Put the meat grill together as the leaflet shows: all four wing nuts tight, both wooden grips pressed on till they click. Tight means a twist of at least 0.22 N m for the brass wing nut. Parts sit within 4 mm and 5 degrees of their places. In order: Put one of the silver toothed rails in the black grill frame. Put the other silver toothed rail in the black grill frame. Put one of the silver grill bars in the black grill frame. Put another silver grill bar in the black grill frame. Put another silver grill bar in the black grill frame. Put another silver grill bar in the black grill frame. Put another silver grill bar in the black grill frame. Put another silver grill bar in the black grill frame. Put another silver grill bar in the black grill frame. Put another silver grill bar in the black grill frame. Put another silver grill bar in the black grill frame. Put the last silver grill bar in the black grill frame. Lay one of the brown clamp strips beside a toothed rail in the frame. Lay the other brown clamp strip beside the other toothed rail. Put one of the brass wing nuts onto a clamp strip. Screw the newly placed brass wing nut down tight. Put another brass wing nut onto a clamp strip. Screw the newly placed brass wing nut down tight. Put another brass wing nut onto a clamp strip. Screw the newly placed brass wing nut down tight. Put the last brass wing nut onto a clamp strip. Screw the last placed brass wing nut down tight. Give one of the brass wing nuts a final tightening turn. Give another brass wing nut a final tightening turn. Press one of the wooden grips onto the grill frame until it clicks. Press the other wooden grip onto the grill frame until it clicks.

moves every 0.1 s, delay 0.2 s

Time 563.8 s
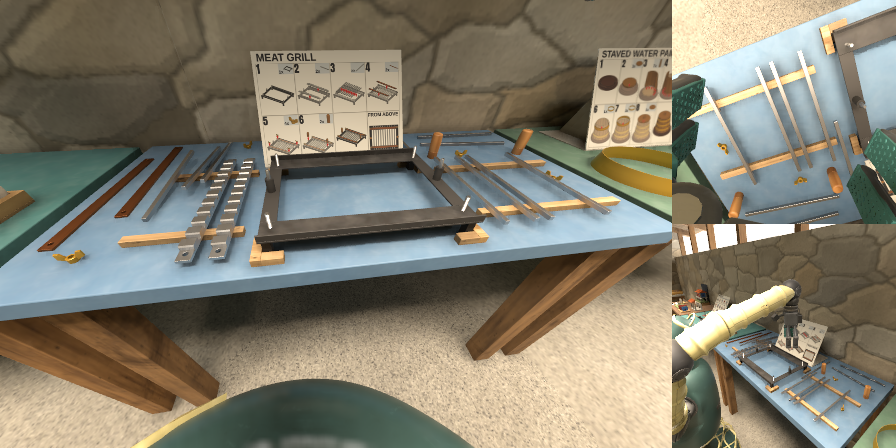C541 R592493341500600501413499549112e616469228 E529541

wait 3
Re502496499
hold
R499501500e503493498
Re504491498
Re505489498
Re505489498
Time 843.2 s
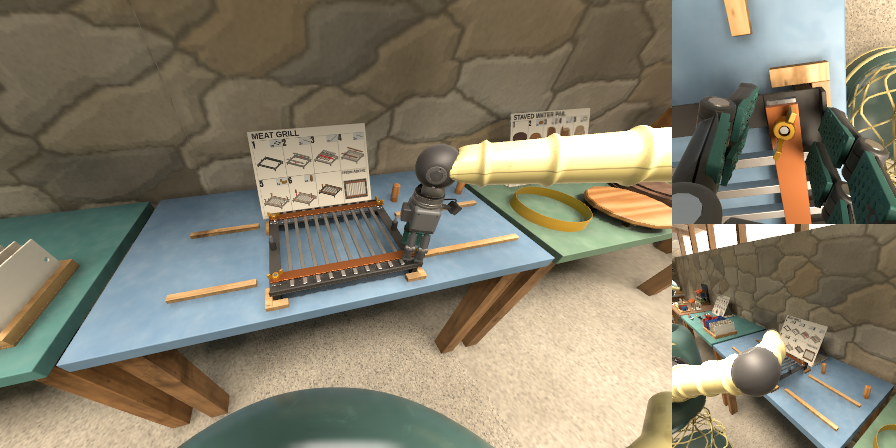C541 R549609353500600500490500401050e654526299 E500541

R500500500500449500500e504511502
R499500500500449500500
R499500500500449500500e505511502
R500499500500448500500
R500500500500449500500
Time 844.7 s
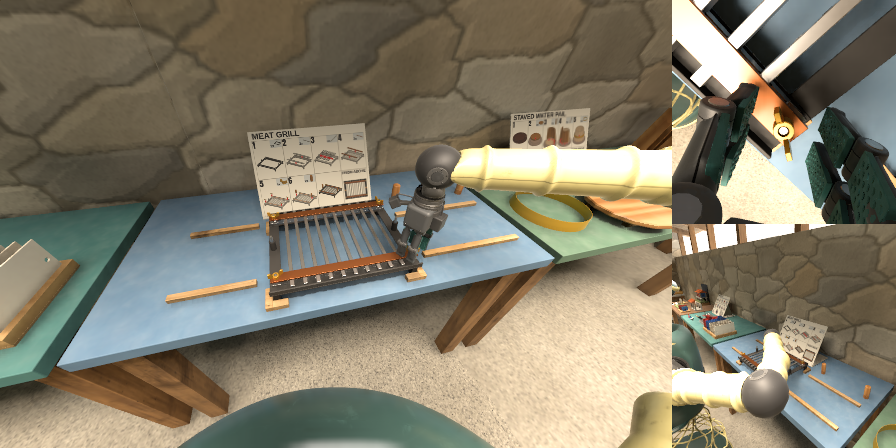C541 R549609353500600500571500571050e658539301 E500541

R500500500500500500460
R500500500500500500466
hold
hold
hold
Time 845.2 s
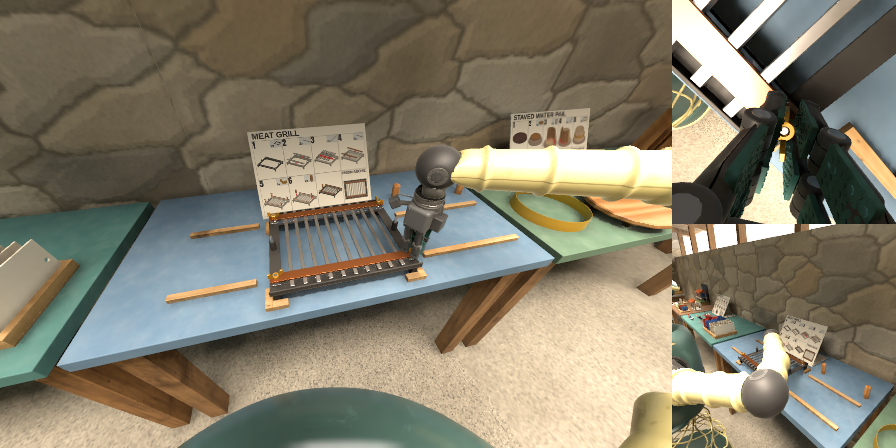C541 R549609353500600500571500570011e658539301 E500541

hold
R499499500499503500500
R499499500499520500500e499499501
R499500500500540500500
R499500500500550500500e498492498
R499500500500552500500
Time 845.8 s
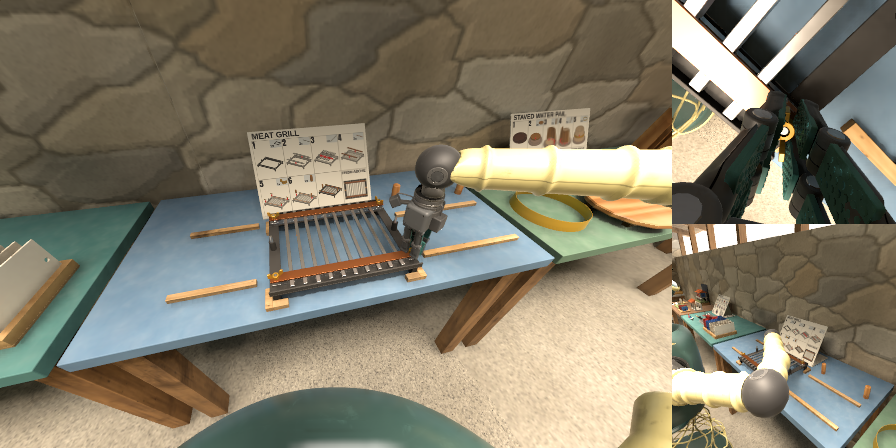C541 R549609353499600500584501554010e657538301 E500541

R499500500500551500500e498492498
R499500500500551500500
R499500500500552500500e497491499
R499500500500551500500
R499500500500552500500e497490498
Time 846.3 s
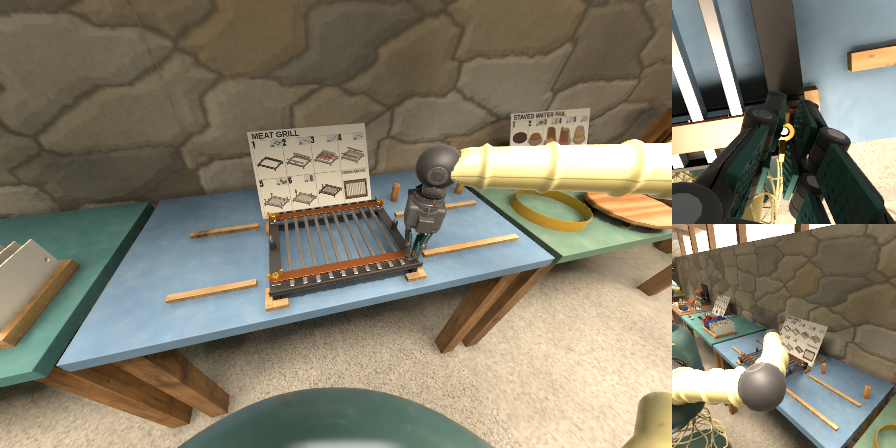C541 R549609353499600500591501459010e656533300 E500541

R499500500500552500500
R499500500500551500500e496490498
R499500500500551500500
R499500500500551500500e496489498
R499500500500552500500
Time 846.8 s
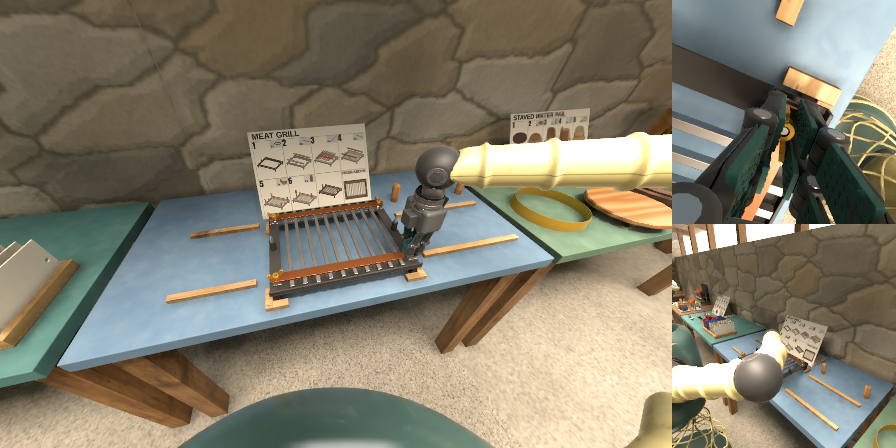C541 R549610353499600500515500401010e654527299 E500541

R499500500500552500500e494488498
R499500500500552500500
R499500500500551500500e494488498
R499500500500552500500
R499500500500552500500e493486497
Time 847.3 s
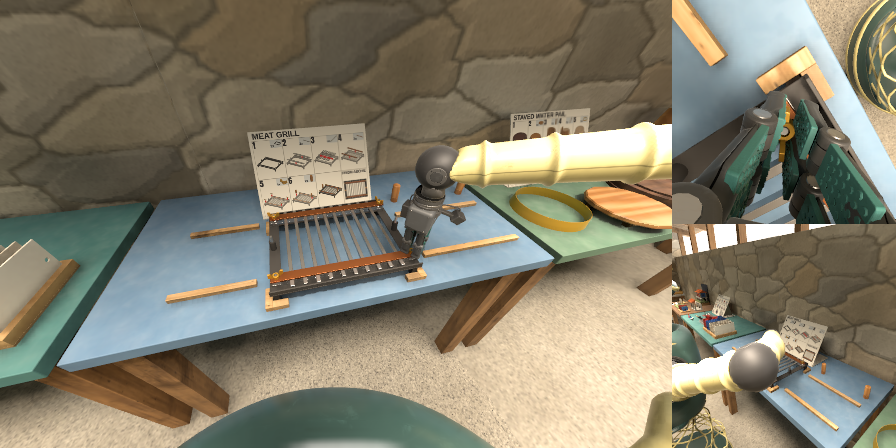C541 R549610353500600500425500434010e651520297 E500541

R499500500500552500500
R499500500500552500500e492484496
R499500500500551500500
R499500500500552500500e490483496
R499500500500552500500
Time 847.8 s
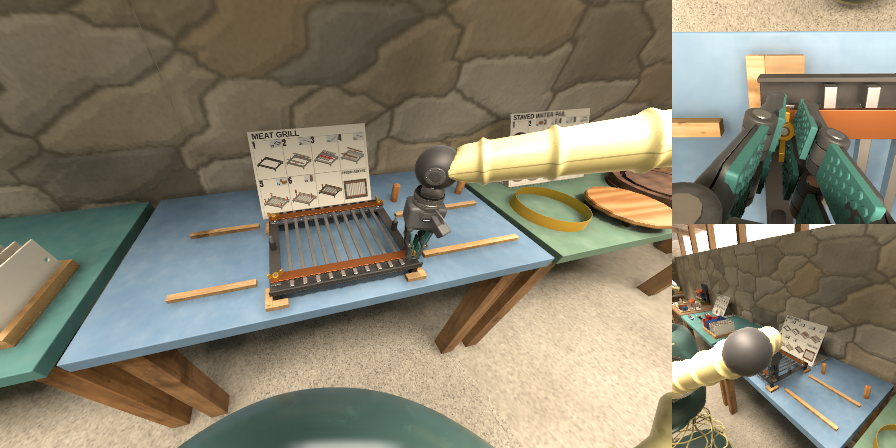C541 R549610353500600500401500517010e647513296 E500541

R499500500500552500500e488481496
R499500500500552500500
R499500500500552500500e484478495
R499500500500550500500
R499500500500542500500e485481495
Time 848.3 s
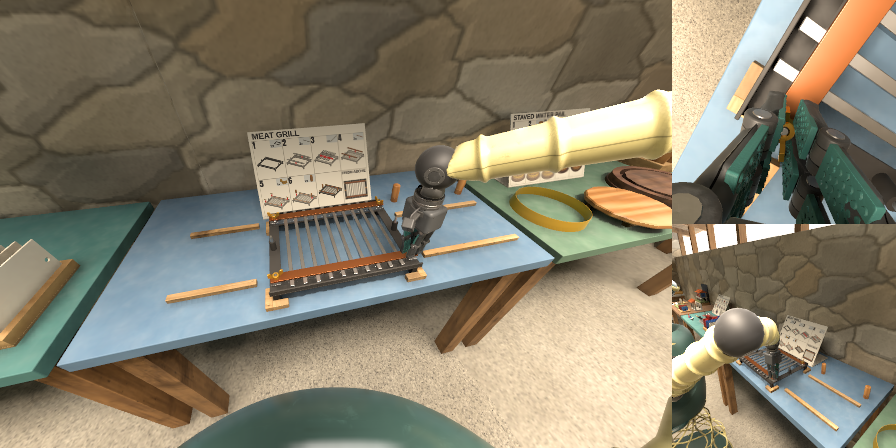C541 R549610353500600500470500595010e639499292 E500541

R499500500500533500500
R499500500500527500500e488486497
R499500500500524500500e479477495
R499499500500515500500
Re490490497
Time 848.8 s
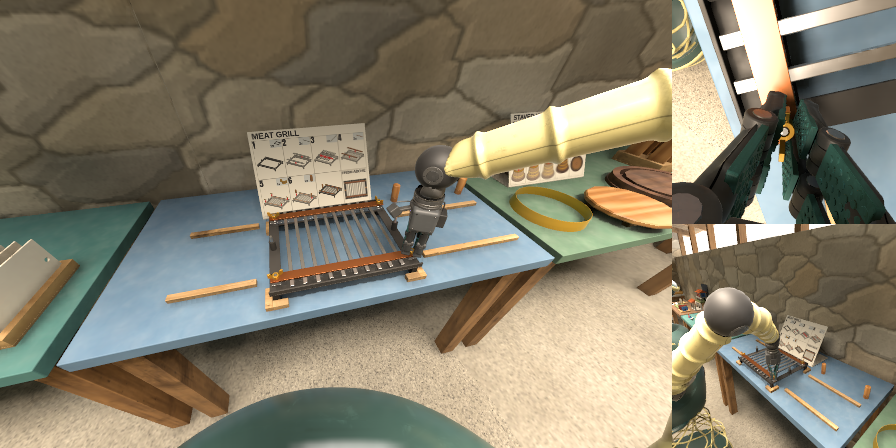C541 R549610353499600500538500592010e630489290 E500541

hold
hold
R499499500500499500540
hold
hold
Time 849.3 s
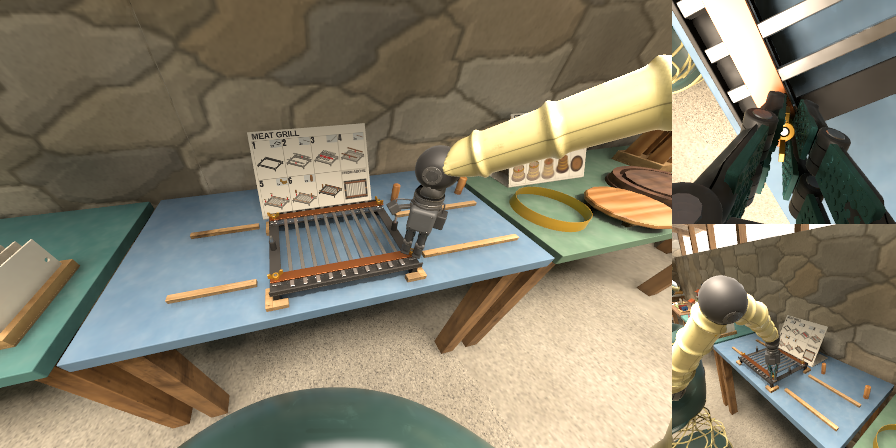C541 R549610353500600500546500589010e627486289 E500541

hold
hold
hold
R499500500500497500500
R499500500500478500500e512512503
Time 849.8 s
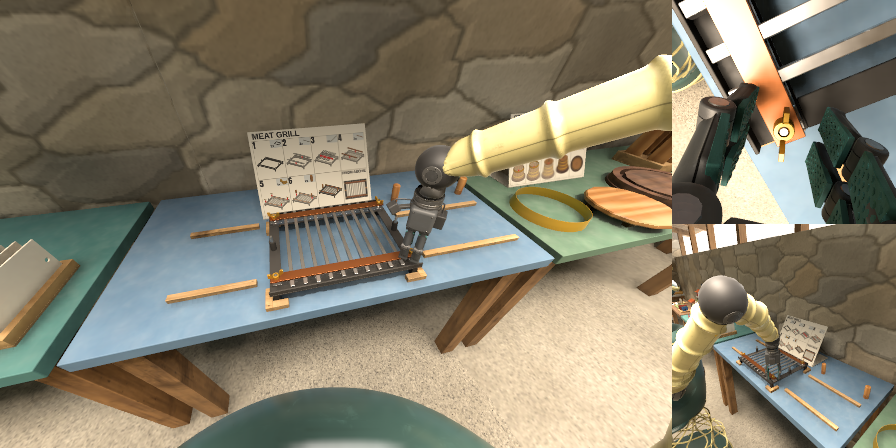C541 R549610353499600500546500589050e627486289 E500541

R500500500500458500500e523523506
R501501500500450500500e525527506
R500501500500449500500e523526507
R499500499500449500500e520525506
R500500499500450500500e517523505
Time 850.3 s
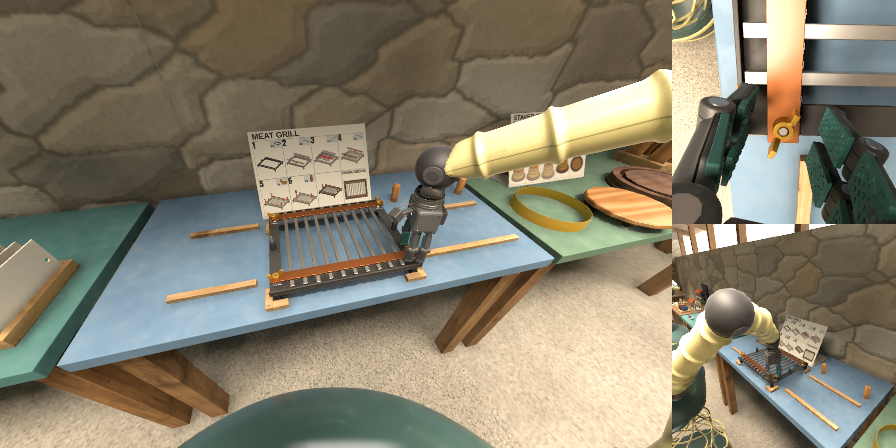C541 R549610353499600500485500599050e637497292 E500541

R500500500500449500500e516523506
R500500501500449500500
R499500500500449500500e512519505
R499500499500449500500e512521505
R500500500500449500500
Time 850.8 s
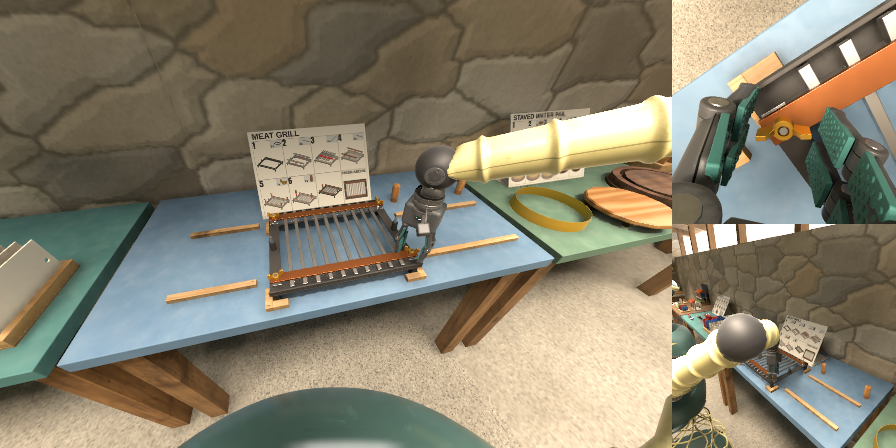C541 R549610353499600500409499542050e646509295 E500541

R500500500500449500500e509517504
R499500500500450500500
R500500500500449500500e507516504
R500500500500449500500
R500500500500449500500e507515503
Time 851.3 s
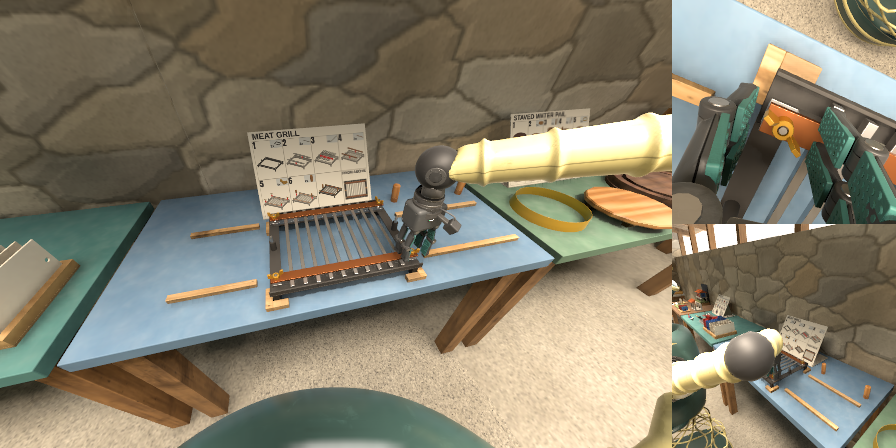C541 R549610353499600500415499447050e650519297 E500541

R499500499500449500500
R499500500500449500500e505514504
R499500500500449500500
R500500500500450500500e505512502
R500500500500449500500
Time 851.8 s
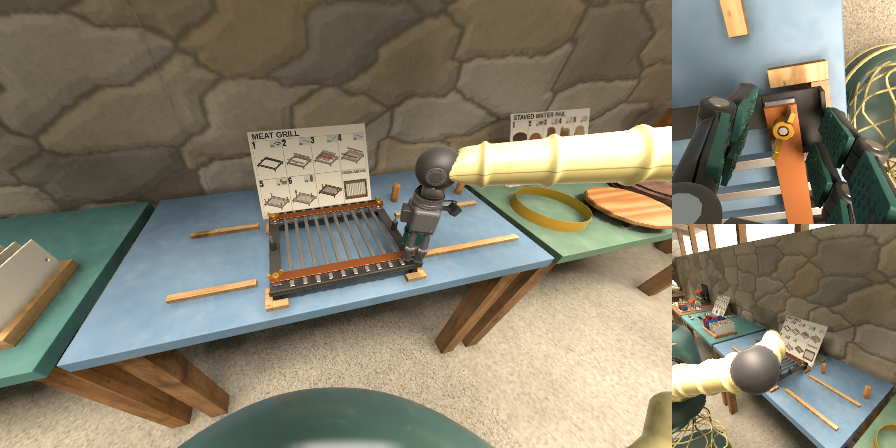C541 R549610353500600500498500400050e653526299 E500541

R500500500500448500500e504512503
R499500500500449500500
R499500499500449500500e504511502
R500500499500449500500
R500500500500449500500e504511502
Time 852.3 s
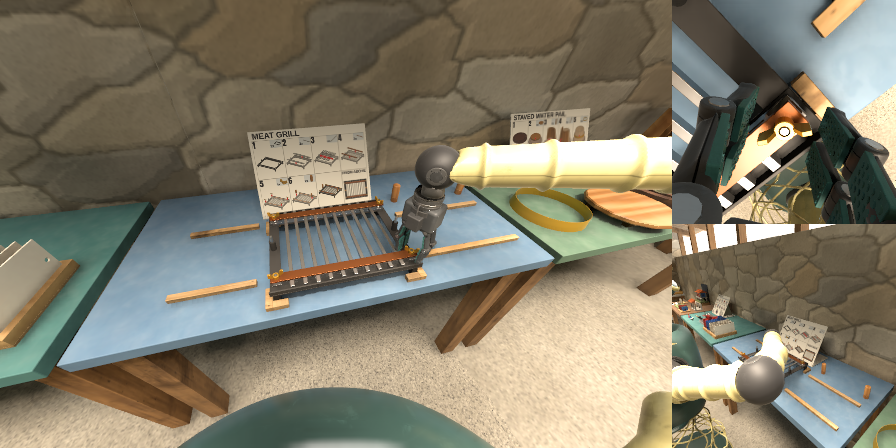C541 R549610353500600500576500435050e655531300 E500541

R500500500500449500500
R500500500500450500500
R499500500500449500500e503510502
R499499500500452500500
R500500500500470500500
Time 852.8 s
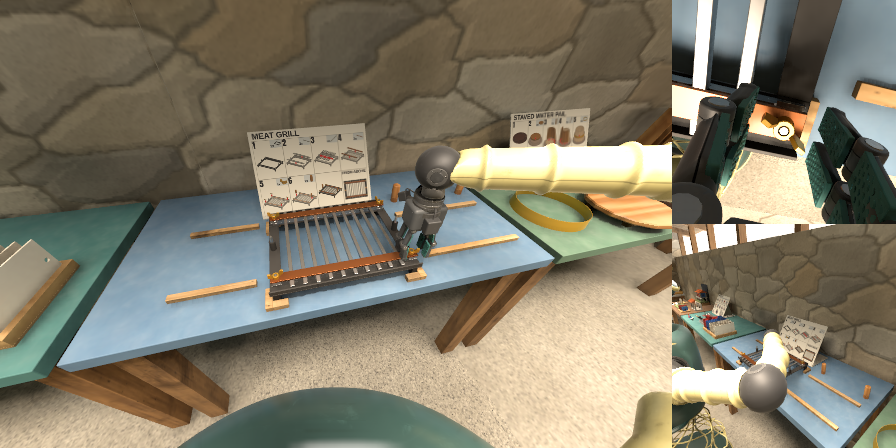C541 R549610353500600500593500536050e657537301 E500541

R500500500500490500500
hold
hold
R499499500500500500460
R499499500500500500460
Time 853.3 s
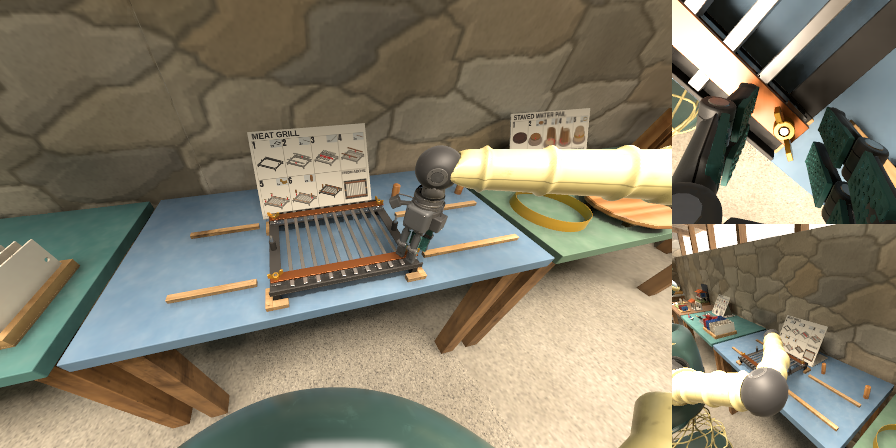C541 R549610353500600500574500567050e657538301 E500541

R499500500500500500460
R500500500500500500471
hold
hold
hold
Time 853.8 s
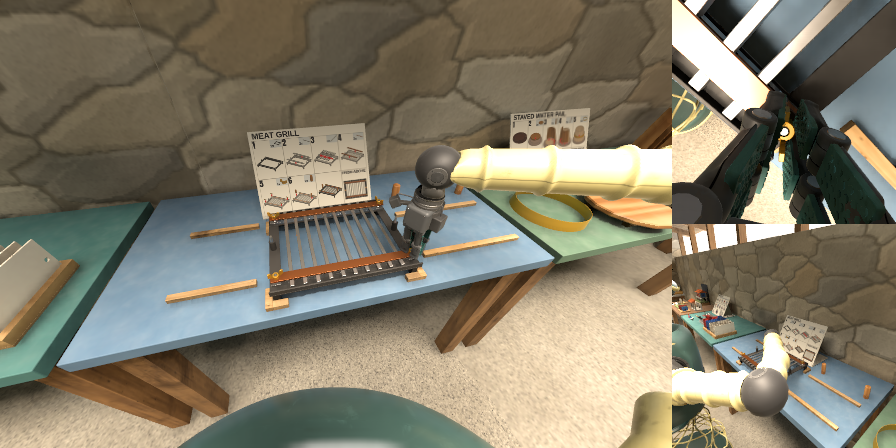C541 R549610353499600500574500567010e657538301 E500541

hold
R499500500500512500500
R499500500500532500500e499497500
R499500500500544500500
R499500500500548500500
R499500500500549500500e499493498
R499500500500549500500
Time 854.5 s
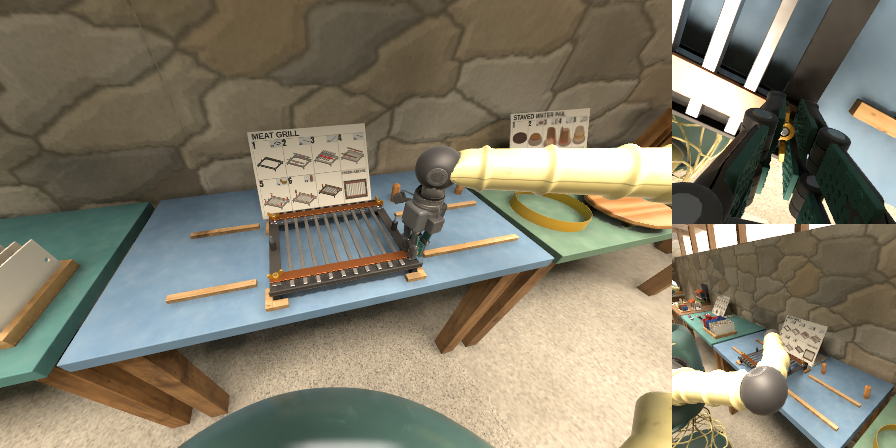C541 R549610353499600500597501523010e656535301 E500541

R499500500500549500500
R499500500500549500500e498492498
R499500500500549500500
R499500500500548500500e497491498
R499500500500549500500
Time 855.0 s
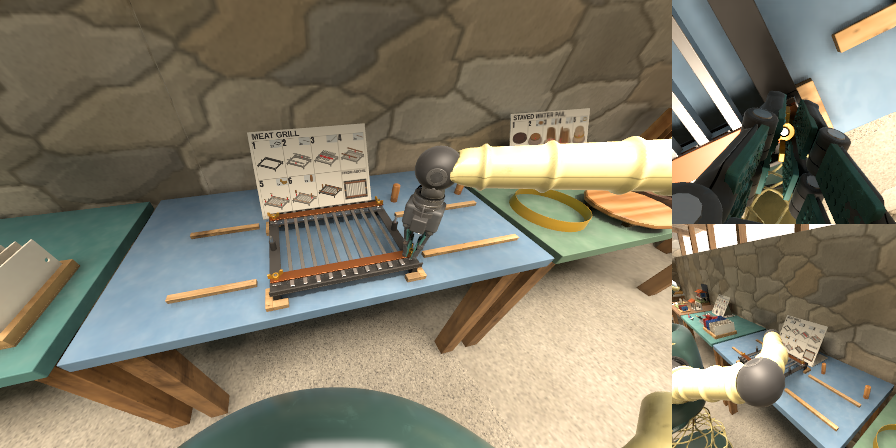C541 R549610353499600500576501435010e655530300 E500541

R499500500500549500500e496490498
R499500500500550500500
R499500500500549500500e496489498
R499500500500538500500
R499500500500519500500
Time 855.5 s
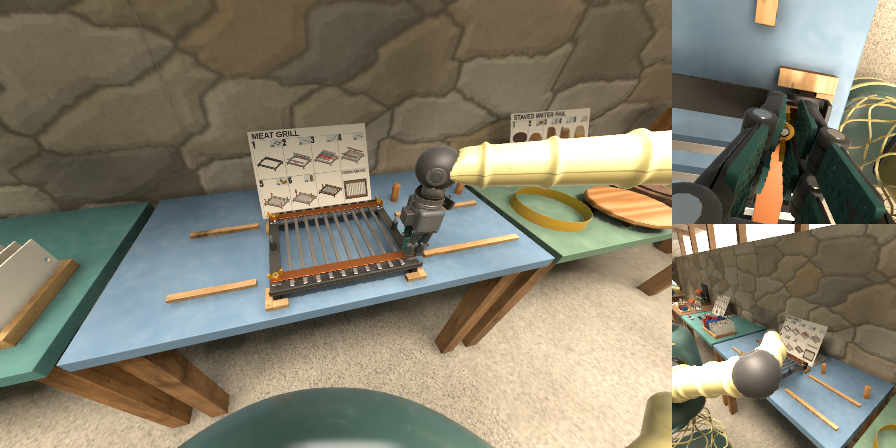C541 R549610353499600500493500400010e653524298 E500541

R499500500500506500500
hold
hold
R499500500500523500500e498496499
R499500500500544500500
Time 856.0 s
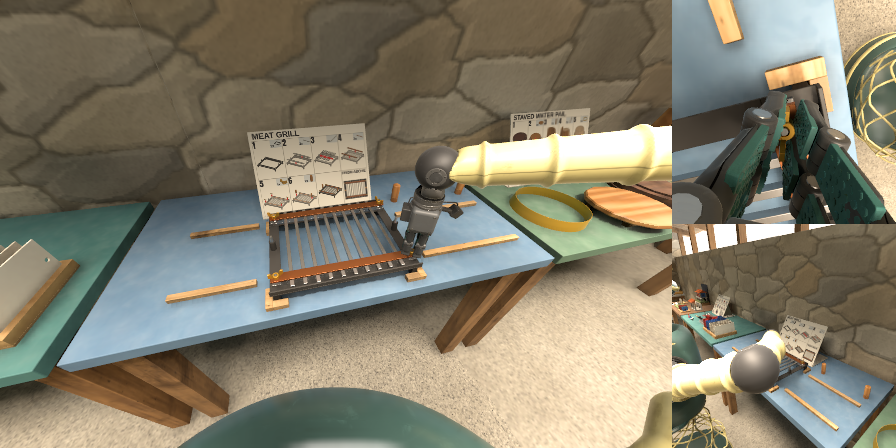C541 R549610353500600500468500405010e652523298 E500541

R499500500500551500500e495487497
R499500500500549500500
R499500500500532500500
hold
hold
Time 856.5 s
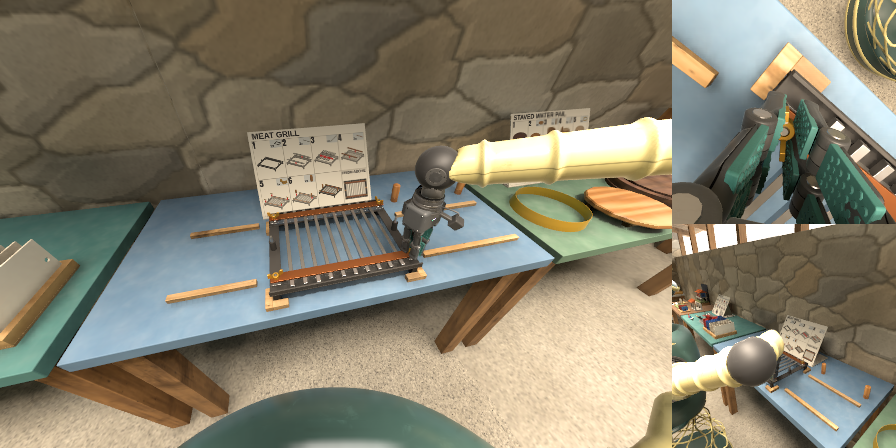C541 R549610353500600500413500451010e650517297 E500541

hold
R499500500500525500500e498495499
R499500500500546500500
R499500500500553500500e492484496
R499500500500551500500
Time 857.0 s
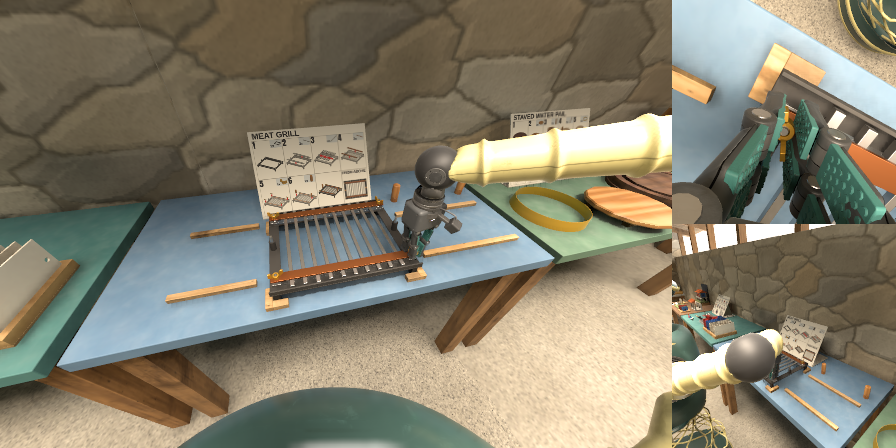C541 R549610353500600500403500475011e648514296 E500541

R499500499500533500500
R499500499500514500500
hold
hold
R499500500500503500525
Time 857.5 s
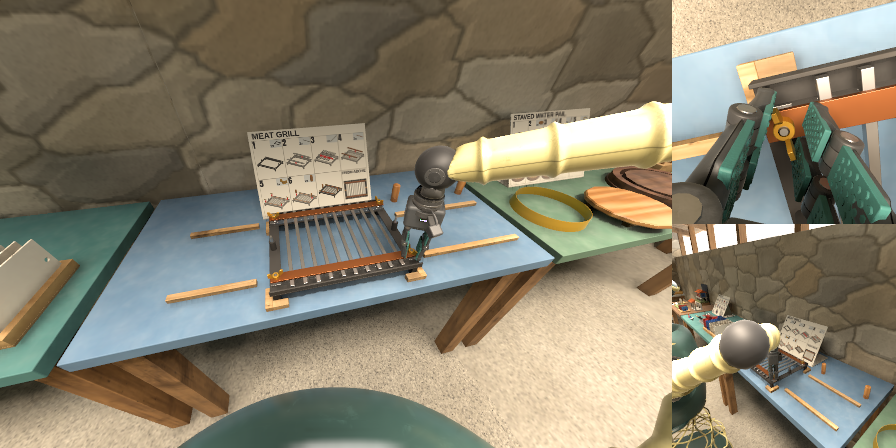C541 R549610353500600500405500530025e646509295 E500541

hold
hold
hold
R500498500
R500487500e503500495
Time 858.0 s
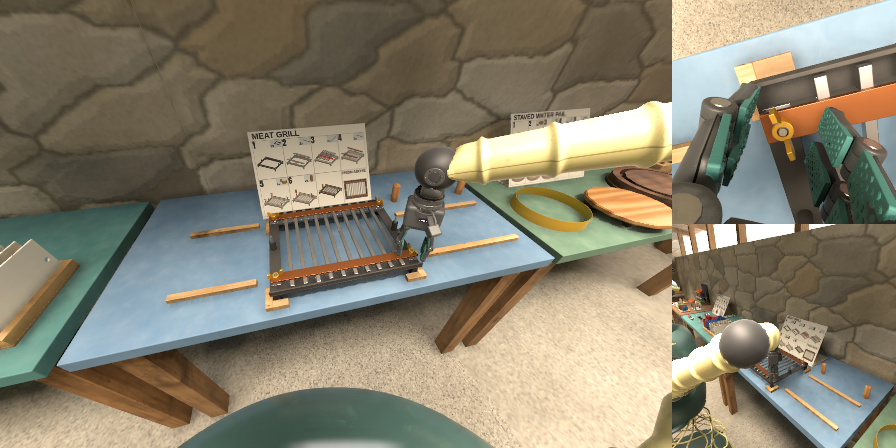C541 R549610353500600500405500532050e645509295 E500541

R497476499500498500500e503497492
R486474496500490500500e495491499
R472477494500482500500e486488508
R462488492500475500500e478489518
R457497490500471500500e474492526
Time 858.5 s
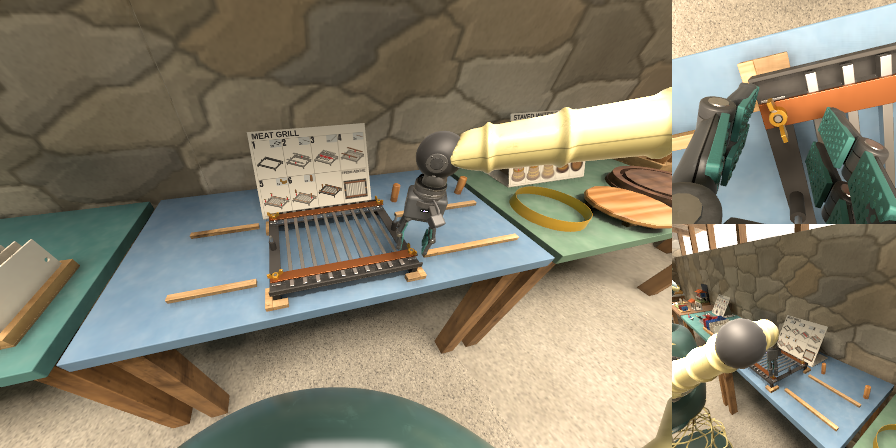C541 R544600352499600501403499522050e643506295 E500541

R455500490499469500500e471494529
R454500490499468500500e470496530
R454500489500469501500e469498529
R454500489500469501500e468499529
R454501490500468501500e466501529
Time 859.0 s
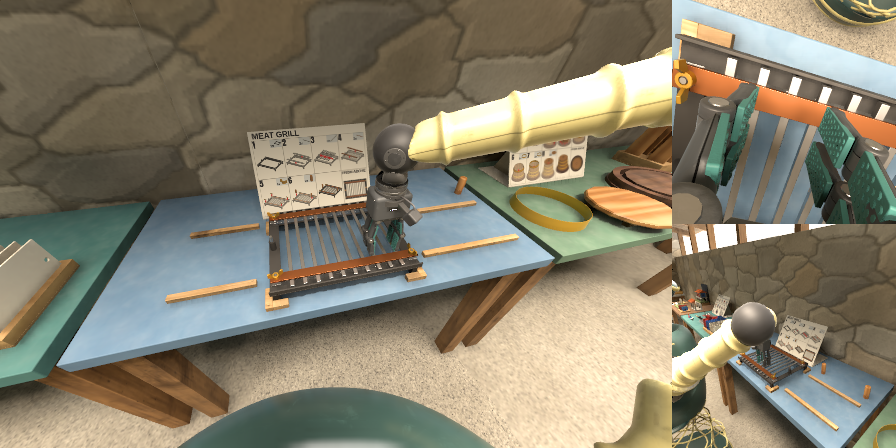C541 R521598346500600500406500466050e627502310 E500541

R454501490500469501500e465502528
R454500490500469501500e464503528
R455500490500469501500e463505527
R455501490500469500500e463506526
R454501490500468500500e461507525
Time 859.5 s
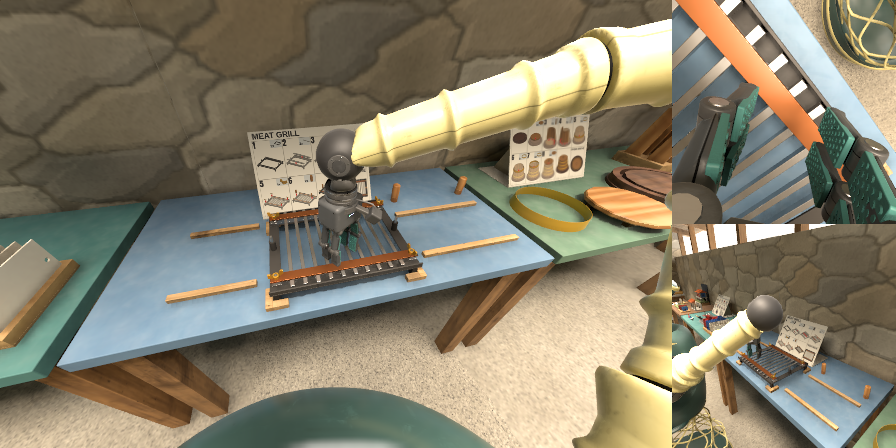C541 R496598340500600500441500419050e607503325 E500541

R454500490499469501500e461508523
R455500490499470501500e461510522
R457502490500470501500e461511521
R461504491500473501500e465512518
R475513494500483501500e475512514
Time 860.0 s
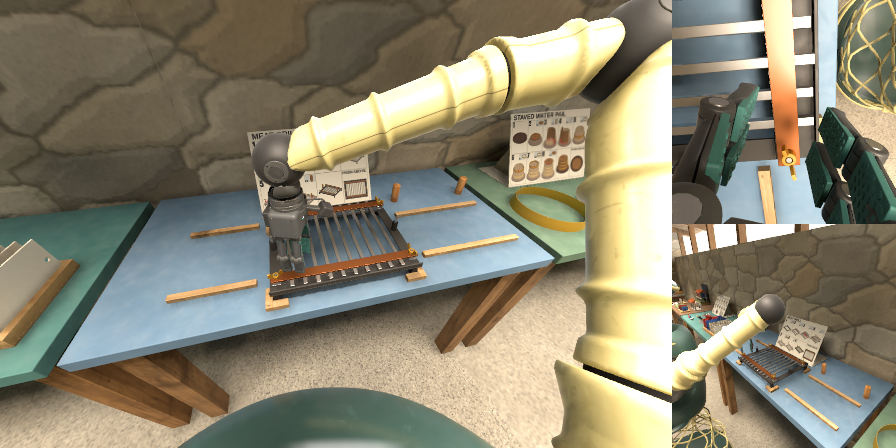C541 R470599334500600499498499400050e584507338 E500541

R489523497500493501500e486512511
R498525499500498501500e493511508
R500521500e496509506
R500511500e498505503
Re500502501
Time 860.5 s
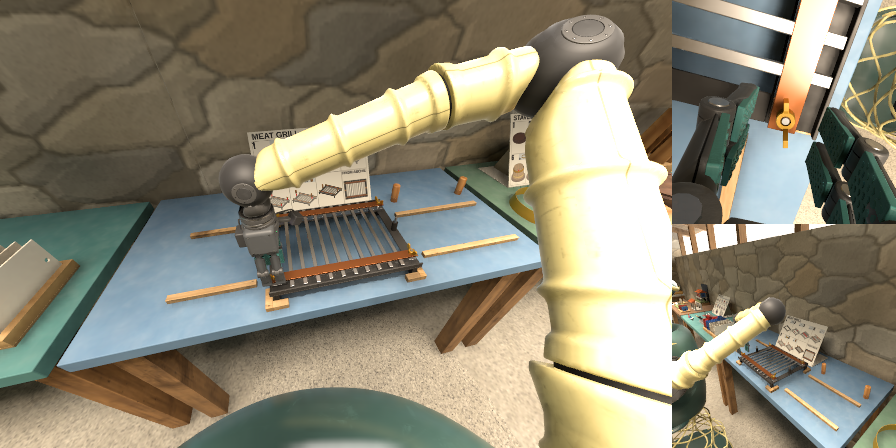C541 R461608332500600499520499402050e575513344 E500541

hold
hold
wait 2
R500500500500500500460
R500500500500500500460
R500500500500500500460
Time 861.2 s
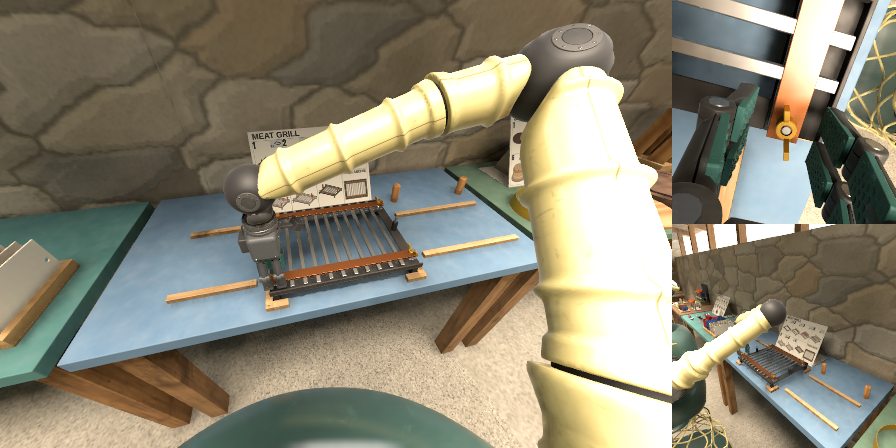C541 R461610332499600499520500402050e575513344 E500541

R500500500500500500471
hold
hold
hold
hold
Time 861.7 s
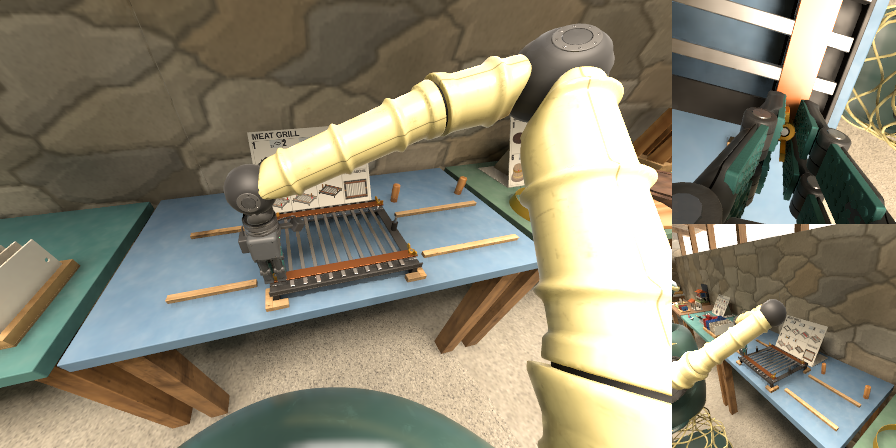C541 R461610332500600499520499402010e575513344 E500541

R499499501501512500500
R499499501501532500500e492483490
R498499501500546500500
R498499501500551500500e489473484
R498499501501551499500
R498499501500551499500e485471480
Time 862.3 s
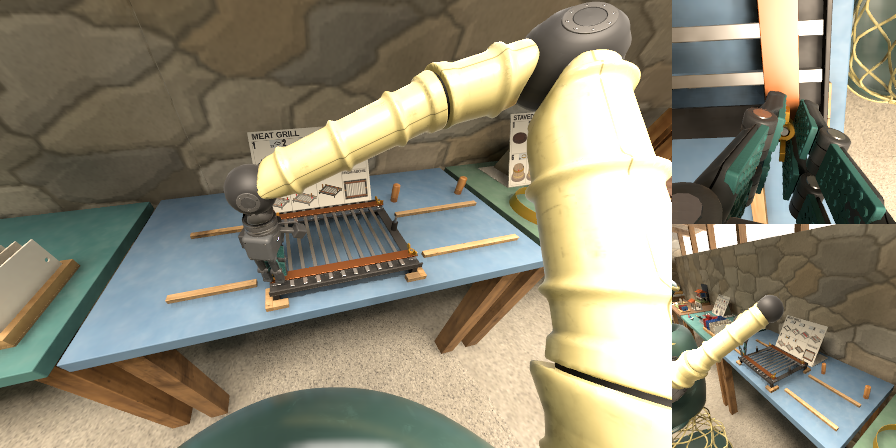C541 R461610332499600499470499405010e572504339 E500541

R498499501500552500500e485472479
R498499501501552500500e483471477
R498499501501551499500
R498499501500551500500e478469473
R498499501500552500500e477470472
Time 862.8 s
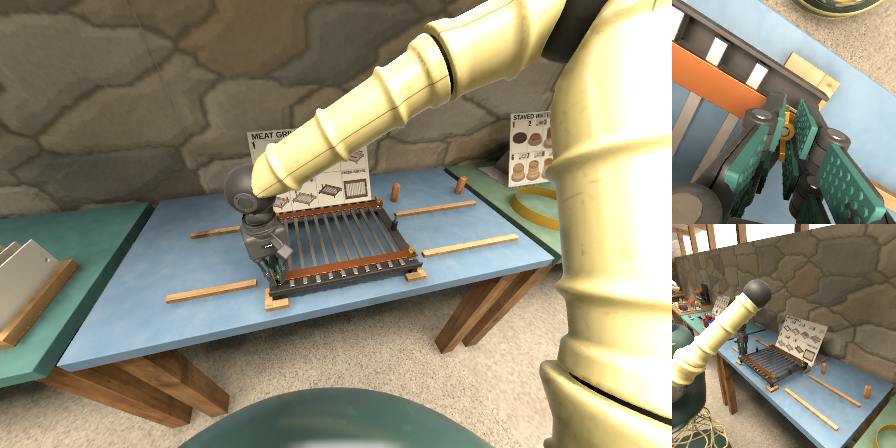C541 R461610332500600499405499470010e563489327 E500541

R498499501501552500500e474472470
R498499501501541500500
R498499501501520500500
hold
hold
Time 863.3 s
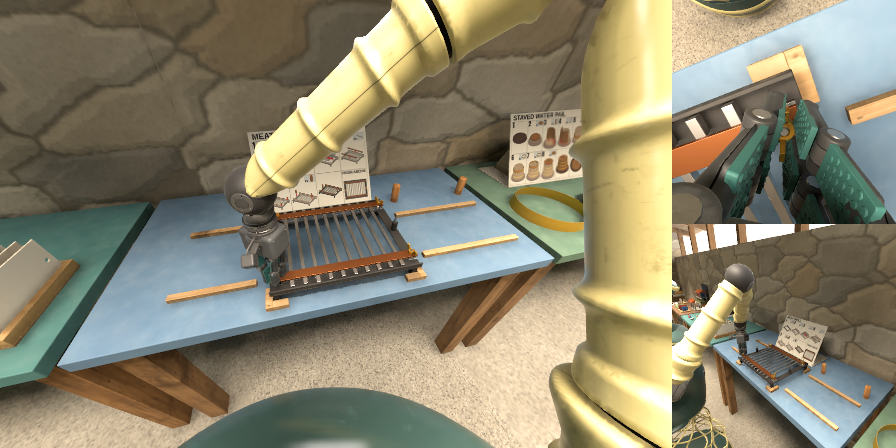C541 R461610332499600500413500549010e554477316 E500541

R498499501501524500500
R498499501500546500500e472478469
R498499501500553500500e469478466
R498499501501549500500e469480466
R498499501501532500500
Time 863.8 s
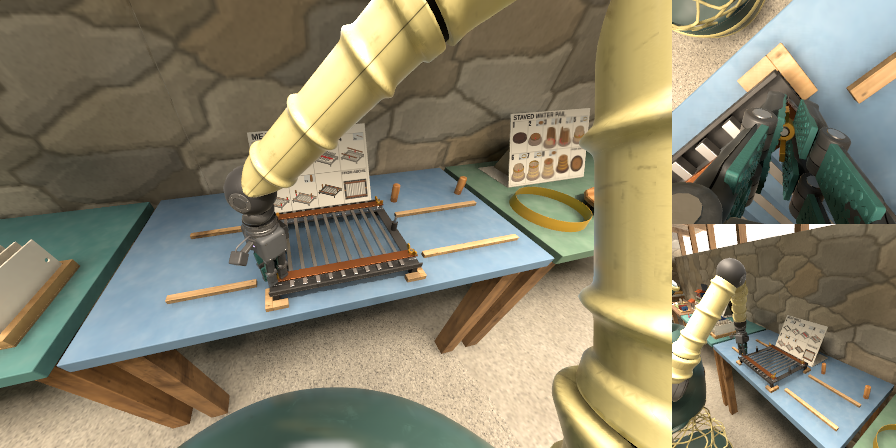C541 R461610332499600499441500581010e545470306 E500541

hold
hold
R499499501500504500531
hold
hold
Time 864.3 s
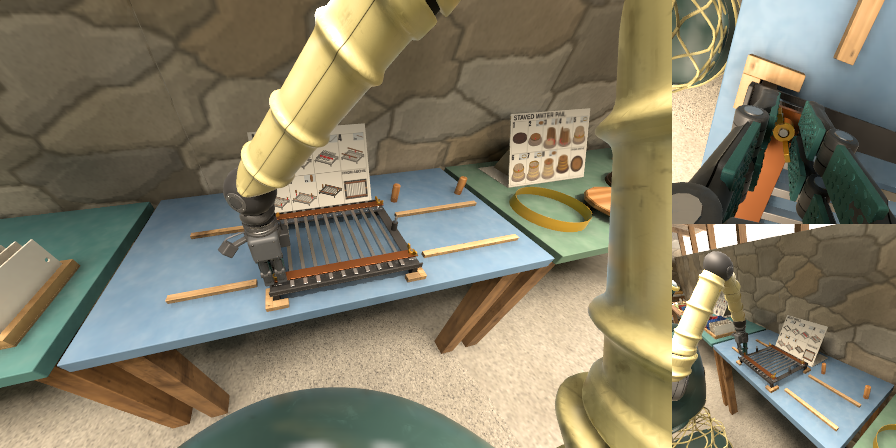C541 R461610332499600500472500596019e541468301 E500541

hold
R500498500
R500488500500500500500
R500477501500497500500
R499474502500487500500e523499501
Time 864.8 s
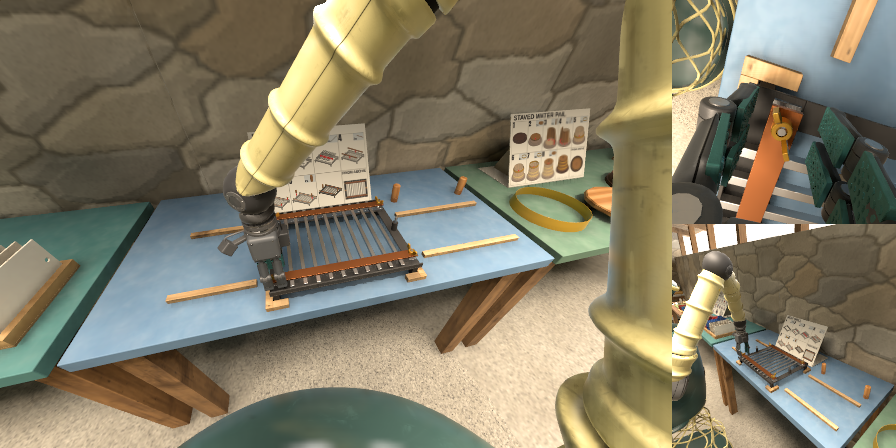C541 R461609332499600500475500597050e542467299 E500541

R499478504500477500500e527506512
R499488506500472500500e524511520
R498496506500470500500e519515524
R498500506500469500500e517517525
R499501506500469499500e516518525
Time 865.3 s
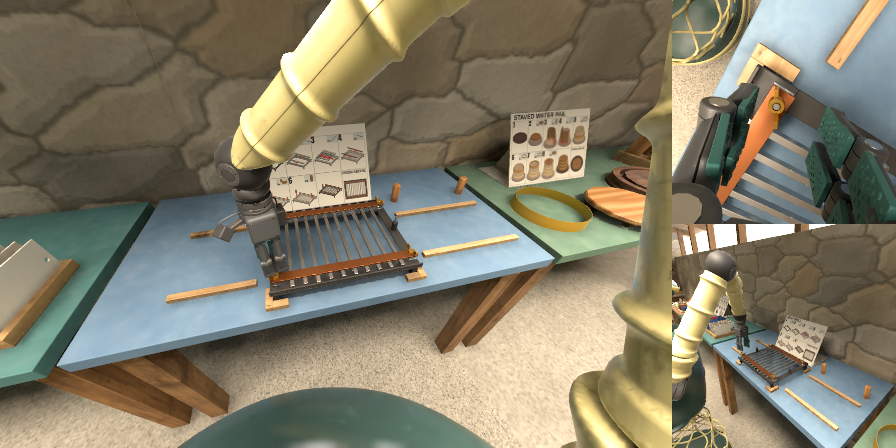C541 R461599334499600500443499582050e554470306 E500541

R499501506500469500500e515518524
R498500506500469500500e514519522
R498500507500470500500e513520522
R498500510500470500500e512521523
R496500515500470500500e510522524
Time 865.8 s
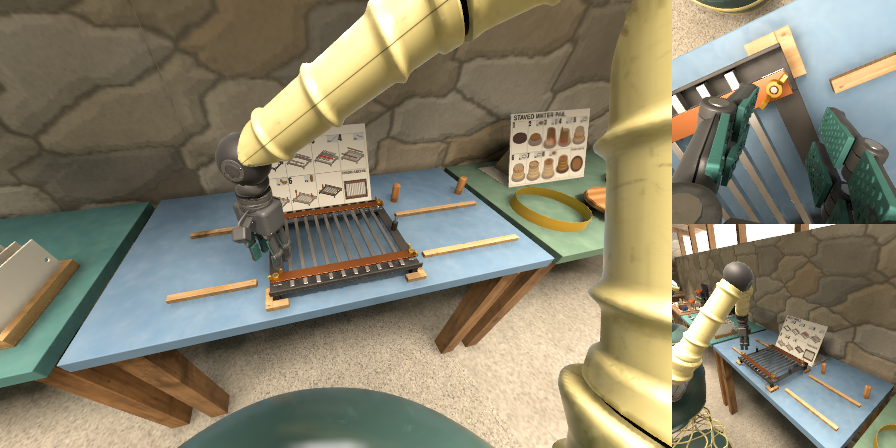C541 R460598337500600500408500540050e561478316 E500541

R494500521500469500500e508525524
R493501529500470500500e506527525
R492501535500470500500e503529526
R491501539500469500500e501530525
R491500540501469500500e499530523
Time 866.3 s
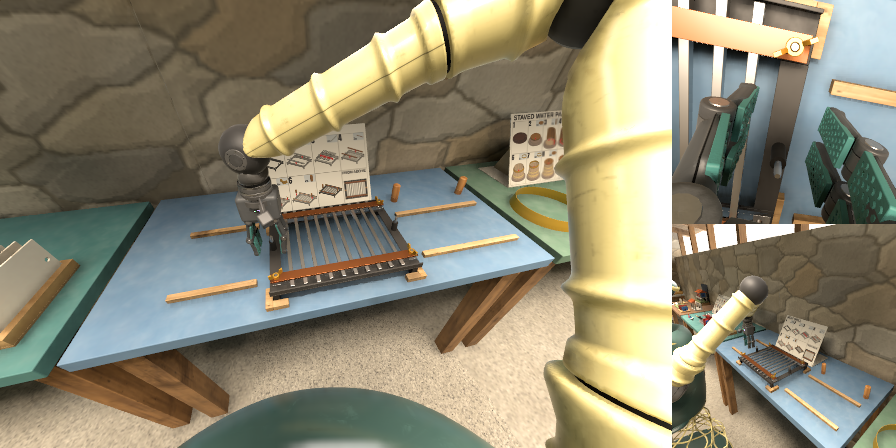C541 R457598348499600500402499482050e566492330 E500541

R491500541501470500500e497529521
R490500541501470500500e494528520
R490501541501469500500e492527518
R490500541500469500500e491527517
R491501540500471500500e490526515
